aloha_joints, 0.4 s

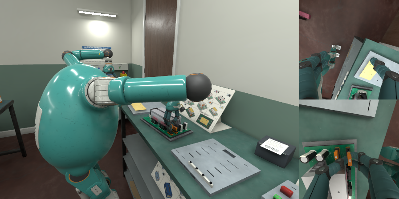R joints 92 76 -79 120 -83 81 64, 392 -231 87, -5 0 -100, -100 0 5, 1, tips 0 -9 144, 12 10 146, -12 10 146. L joints 109 123 -81 132 -66 94 42, 267 403 219, -1 0 -100, 99 15 -1, 105, tips 0 62 145, 12 -61 147, -12 -61 147. Torso joints 465. Base. Camera -145 -787 482, 54 78 -31, 83 -56 2
[1.902, 2.143, -1.412, 2.310, -1.154, 1.644, 0.738, 0.83, 0.000, 0.062, 0.145, 0.012, -0.061, 0.147, -0.012, -0.061, 0.147, 1.614, 1.325, -1.381, 2.100, -1.450, 1.416, 1.118, 0.01, 0.000, -0.009, 0.144, 0.012, 0.010, 0.146, -0.012, 0.010, 0.146, 0.465, 0.000, 0.000, 0.000]

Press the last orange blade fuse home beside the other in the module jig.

[1.902, 2.142, -1.412, 2.310, -1.153, 1.644, 0.739, 0.84, 0.000, 0.061, 0.145, 0.012, -0.061, 0.147, -0.012, -0.061, 0.147, 1.593, 1.318, -1.385, 2.089, -1.460, 1.396, 1.109, 0.00, 0.000, 0.019, 0.127, 0.012, -0.012, 0.134, -0.012, -0.012, 0.135, 0.465, 0.000, 0.000, 0.000]
